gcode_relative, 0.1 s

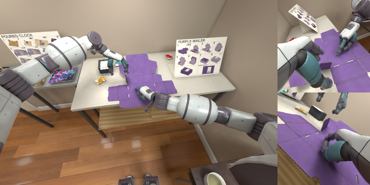R 601 -66 839, 28 14 -95, 87 38 31, 0, tips 44 96 117, 40 136 150, 7 50 81. L 735 100 987, -23 -5 -97, -14 99 -1, 84, tips 22 -9 153, 30 -123 156, 6 -104 154. Base. Head -4 53. Camera 137 -4 1511, 60 -4 -80, -7 -100 0

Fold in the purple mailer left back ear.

T2 G91 G1 X0.8 Y-3.3 Z-0.9 A0.0 B0.4 C-0.2 S79.3
T2 M100 (middle) 0.0 1.4 0.0
